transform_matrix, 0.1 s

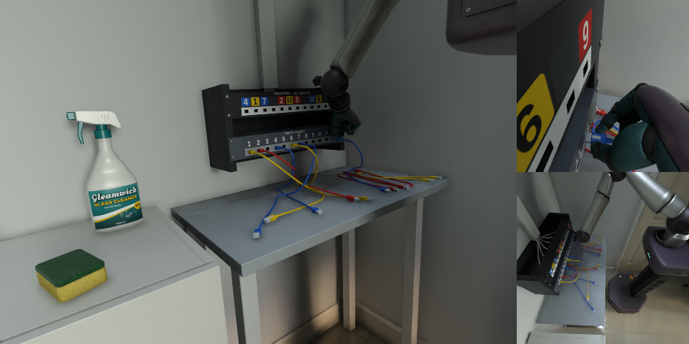R 613 -177 938, 52 -7 -85, -11 -99 2, 1, tips 14 36 124, 16 61 126, 7 45 63, -10 43 56, -22 42 51. Base. Camera -43 588 1031, 82 -53 -20, -56 -83 -8
matrix: 0.850 -0.111 0.515 0.613 -0.086 -0.994 -0.072 -0.177 0.520 0.017 -0.854 0.938; gripper: 0.001; thumb: 0.014 0.036 0.124; index: 0.016 0.061 0.126; middle: 0.007 0.045 0.063; ring: -0.010 0.043 0.056; little: -0.022 0.042 0.051
base: 0.000 0.000 0.000

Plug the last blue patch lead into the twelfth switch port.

matrix: 0.849 -0.110 0.517 0.614 -0.085 -0.994 -0.072 -0.177 0.521 0.017 -0.853 0.938; gripper: 0.005; thumb: 0.016 0.032 0.124; index: 0.016 0.064 0.125; little: -0.021 0.041 0.052
